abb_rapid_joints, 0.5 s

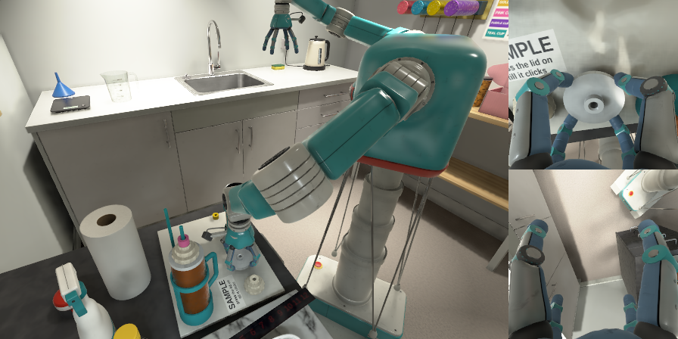R joints 93 45 -52 75 95 -115 -38, 511 -198 502, 0 0 -100, 0 100 0, 126, tips 0 -73 123, 72 0 123, 0 72 123, -72 0 123. L joints 27 77 -69 105 -116 52 40, 303 450 34, 0 0 -100, 100 -2 0, 65, tips 0 40 123, 39 0 122, 0 -38 122, -39 0 123. Torso joints 488. Base. Camera 3 889 662, 43 -74 -53, -87 -50 0
T_ROB_R: MoveAbsJ [93.3,45.2,-52.3,75.4,94.6,-115.1,-37.5], vmax, fine, tool0;
T_ROB_R: g_MoveTo 126.1;
T_ROB_R: Set_thumb [0.0,-72.6,123.2];
T_ROB_R: Set_index [72.4,0.0,123.3];
T_ROB_R: Set_middle [0.0,72.4,123.3];
T_ROB_R: Set_ring [-72.4,0.0,123.3];
T_ROB_L: MoveAbsJ [26.6,77.4,-68.8,105.3,-116.1,52.4,40.3], vmax, fine, tool0;
T_ROB_L: g_MoveTo 64.5;
T_ROB_L: Set_thumb [0.0,40.2,122.7];
T_ROB_L: Set_index [38.9,0.0,122.4];
T_ROB_L: Set_middle [0.0,-37.7,122.3];
T_ROB_L: Set_ring [-39.0,0.0,122.5];
Set_torso [488.1];
Set_base [0.0,0.0,0.0];

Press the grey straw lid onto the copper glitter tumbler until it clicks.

T_ROB_L: MoveAbsJ [30.3,88.8,-64.0,117.6,-107.8,58.2,40.5], vmax, fine, tool0;
T_ROB_L: g_MoveTo 49.5;
T_ROB_L: Set_thumb [0.0,9.3,111.1];
T_ROB_L: Set_index [-5.1,0.0,100.6];
T_ROB_L: Set_middle [0.0,5.5,99.5];
T_ROB_L: Set_ring [5.1,0.0,100.9];
